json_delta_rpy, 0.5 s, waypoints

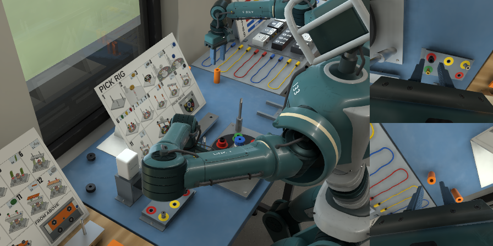R 582 -359 909, 0 0 -100, 26 97 0, 40. L 345 232 868, 0 0 -100, 0 100 0, 33. Base. Camera -139 934 1780, 44 -64 -63, -83 -56 -1

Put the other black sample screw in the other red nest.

{"right": {"position": {"x": 0.1, "y": 0.1, "z": 0.2}}, "left": {"position": {"x": 0.0, "y": 0.0, "z": -25.5}, "rotation": {"roll": 0.0, "pitch": 0.0, "yaw": -0.1}}, "base": {"forward": -0.1, "left": -0.1, "turn_left": 0.0}}
